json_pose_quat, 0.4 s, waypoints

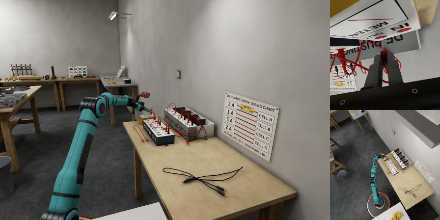R 856 581 113, 78 -47 -42, 52 86 0, 11. Camera 77 -890 619, 51 81 -28, 85 -53 1
{"arm": {"position": [0.856, 0.581, 0.113], "rotation": [0.517, 0.227, 0.813, -0.143], "gripper": 0.011}}

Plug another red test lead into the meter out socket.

{"arm": {"position": [0.856, 0.581, 0.101], "rotation": [0.519, 0.227, 0.812, -0.143], "gripper": 0.000}}
